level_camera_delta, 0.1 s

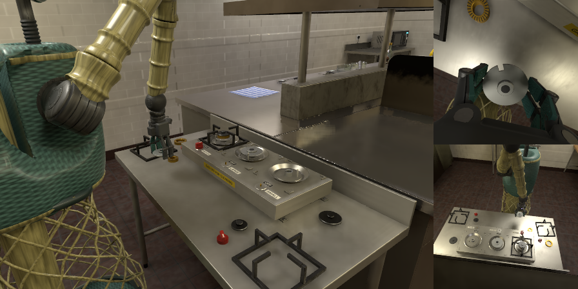R -258 532 1204, 1 100 1, 70 0 -71, 78. Base. Camera 1475, -1 38 92, 100 3 0

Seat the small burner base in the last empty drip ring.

R557485483500522501490 B500500500
